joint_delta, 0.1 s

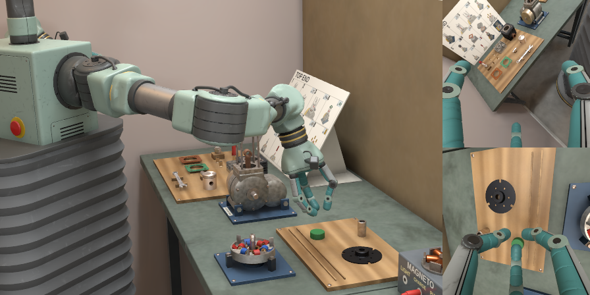R joints 102 104 -111 117 -146 99 56, 280 -615 109, 9 -31 -95, -32 89 -32, 21, tips 0 -18 147, 16 9 147, -16 9 147. L joints 41 55 -3 131 -113 110 -131, 397 212 308, 30 -69 -66, -92 -40 1, 142, tips 0 82 147, 71 -41 147, -71 -41 147. Torso joints 371. Base. Camera -1007 -1310 669, 77 57 -28, 59 -81 -4

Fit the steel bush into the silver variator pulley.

R561437415410517371799501t500501500i500500500m500500500 L499500501501500499500500 B500500500
